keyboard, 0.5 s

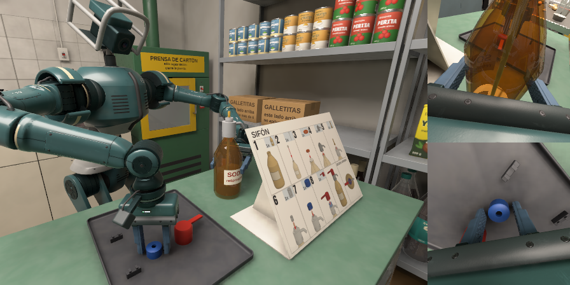R -129 359 388, 0 100 1, -100 0 -1, 46. L 47 284 654, -40 25 -88, -91 1 41, 92. Base. Camera 382, 0 29 96, 100 -1 0

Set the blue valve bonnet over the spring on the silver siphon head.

R> x43 L> x10
